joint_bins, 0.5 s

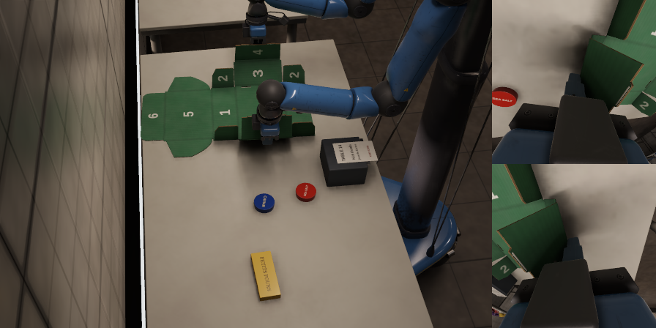R joints 4 7 98 12 -105 0, 474 -202 969, 0 20 -98, -2 -98 -20, 0. L joints 0 8 96 12 -104 2, 482 170 968, 0 -20 -98, -2 -98 20, 0. Torso joints 835. Base. Camera 650 1415 2299, -6 -66 -75, -100 9 0

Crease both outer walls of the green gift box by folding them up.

102 128 135 134 129 156 1 102 129 134 134 128 156 1 128 128 128 128
